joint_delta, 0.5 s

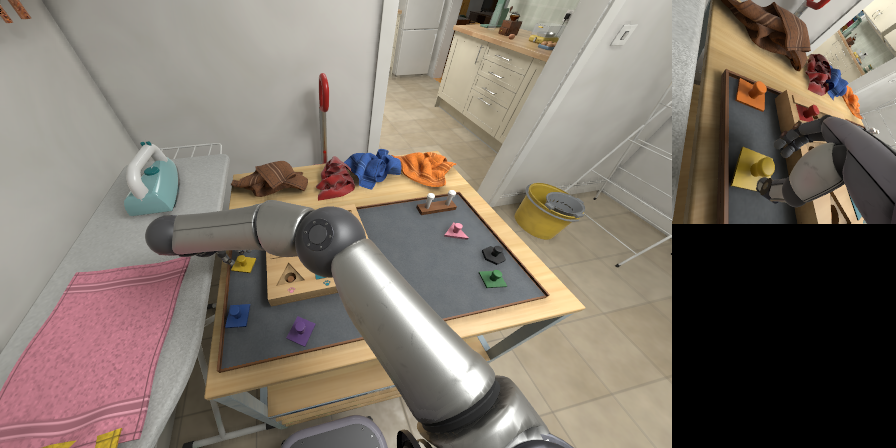R joints 105 -17 64 59 -95 -90 118, 533 140 907, 0 0 -100, 71 -71 0, 36, tips 12 15 104, 20 64 105, 5 63 105, -8 34 55. Torso joints 728. Base. Head -12 47. Camera 129 -17 1401, 67 -15 -73, -21 -98 0

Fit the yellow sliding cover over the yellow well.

R485495487498496512509485t500507500i500490500m500492500r500500500 B500500500
